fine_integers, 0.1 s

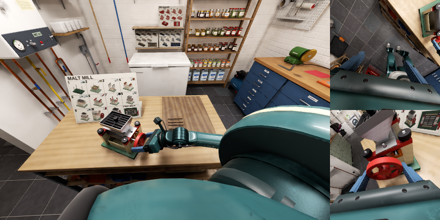R 401 -90 94, 60 64 -48, 60 -75 -26, 87. L 298 271 368, 0 0 -100, 0 -100 0, 110. Base. Head -32 43. Camera 100 -44 565, 62 -39 -68, -53 -85 0
40105,-9034,9384,-22364,-5914,-11635,8660,29794,27147,36763,-31402,-21,51,11000,0,0,0,-5560,7487

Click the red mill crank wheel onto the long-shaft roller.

40537,-8715,9382,-22352,-5898,-11650,7664,29792,27143,36767,-31403,-22,51,11000,-2,-15,-3,-5531,7483
